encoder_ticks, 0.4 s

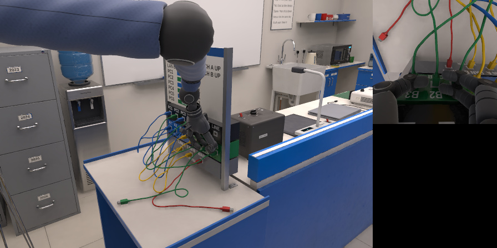R joints 83 42 -104 96 -58 -20 52, 861 -239 968, 32 4 -95, 2 100 5, 22, tips 0 -24 156, 15 23 160, -15 19 159. Torso joints 907. Base. Camera 182 -1051 1464, 55 76 -34, 80 -59 -2
2992,2523,866,3136,1386,1816,2637,22,0,-24,156,15,23,160,-15,19,159,907,0,0,2048

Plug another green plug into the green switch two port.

2984,2537,873,3148,1409,1823,2627,34,0,-30,161,15,23,160,-15,32,160,907,0,0,2048
